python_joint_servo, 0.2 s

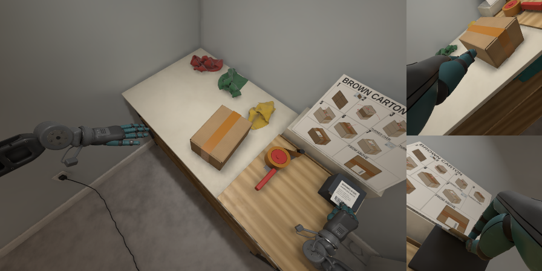R joints -16 67 -47 102 -64 -90 138, 375 -522 895, 68 -53 -50, 40 -30 87, 0, tips 16 41 123, 17 53 125, 7 45 64, -10 43 57. L joints 61 94 -82 118 106 -35 -37, 427 357 1015, 4 -5 -100, -67 74 -6, 28, tips 56 -104 75, 26 -141 100, 4 -153 102, -18 -144 98. Torso joints 452. Base. Head 10 62. Camera 224 11 1597, 46 8 -88, 17 -98 0
right.servo_j([-0.275, 1.165, -0.820, 1.779, -1.115, -1.568, 2.402])
right.gripper.move(0.000)
right.move_thumb(0.016, 0.041, 0.123)
right.move_index(0.017, 0.053, 0.125)
right.move_middle(0.007, 0.045, 0.064)
right.move_ring(-0.010, 0.043, 0.057)
left.servo_j([1.067, 1.634, -1.437, 2.068, 1.844, -0.609, -0.642])
left.gripper.move(0.028)
left.move_thumb(0.056, -0.104, 0.075)
left.move_index(0.026, -0.141, 0.100)
left.move_middle(0.004, -0.153, 0.102)
left.move_ring(-0.018, -0.144, 0.098)
torso.move(0.452)
base.move(0.000, 0.000, 0.000)
head.move(0.174, 1.082)

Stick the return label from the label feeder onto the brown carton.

right.servo_j([-0.311, 1.213, -0.813, 1.863, -1.098, -1.610, 2.383])
right.move_thumb(0.017, 0.049, 0.120)
right.move_index(0.019, 0.041, 0.120)
right.move_middle(0.007, 0.045, 0.063)
left.servo_j([1.068, 1.633, -1.437, 2.068, 1.843, -0.609, -0.641])
left.move_thumb(0.055, -0.104, 0.074)
left.move_index(0.027, -0.144, 0.096)
left.move_middle(0.005, -0.153, 0.103)
left.move_ring(-0.018, -0.145, 0.097)
